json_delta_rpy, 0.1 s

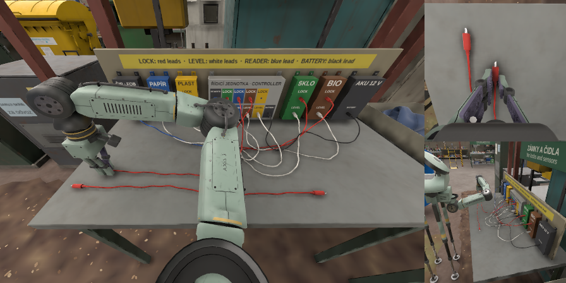R 529 349 29, 0 7 -100, 100 0 0, 12. Base. Head 0 42. Camera 240 0 408, 74 0 -67, 0 -100 0

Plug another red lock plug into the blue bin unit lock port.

{"arm": {"position": {"x": 1.6, "y": -3.0, "z": 15.5}, "rotation": {"roll": -0.4, "pitch": 0.0, "yaw": -1.9}, "grip": 0.00}}
